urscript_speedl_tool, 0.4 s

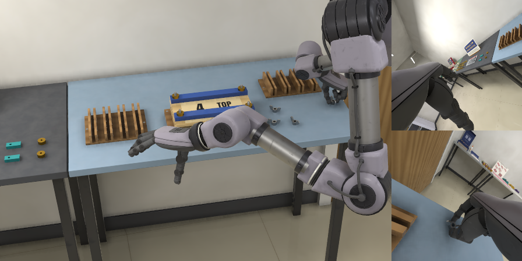R 444 1248 1871, 0 100 0, 100 0 3, 5, tips 15 31 125, 22 60 126, 5 43 75, -11 40 67, -27 37 59. L -116 954 1178, -46 89 -6, 77 36 -53, 96, tips 15 12 123, 26 -105 124, 5 -106 125, -16 -106 122, -40 -102 103. Base. Camera 1264, -2 59 81, 100 3 0

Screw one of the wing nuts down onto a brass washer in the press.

speedl(in_tool([0.000, 0.001, -0.011, 0.00, 0.00, 0.00]), a=5) # right
rq_move(255) # right
set_thumb([0.002, 0.014, -0.004]) # right
set_index([-0.001, -0.014, -0.006]) # right
set_middle([0.000, 0.000, -0.006]) # right
set_ring([0.000, 0.001, -0.007]) # right
set_little([0.000, 0.000, -0.005]) # right
speedl(in_tool([0.000, 0.000, 0.000, 0.00, 0.00, 0.00]), a=5) # left
rq_move(0) # left
set_thumb([0.000, 0.000, 0.000]) # left
set_index([0.000, 0.000, 0.000]) # left
set_middle([0.000, 0.000, 0.000]) # left
set_ring([0.000, 0.000, 0.000]) # left
set_little([0.000, 0.000, 0.000]) # left
set_base([0.000, 0.000, 0.000])
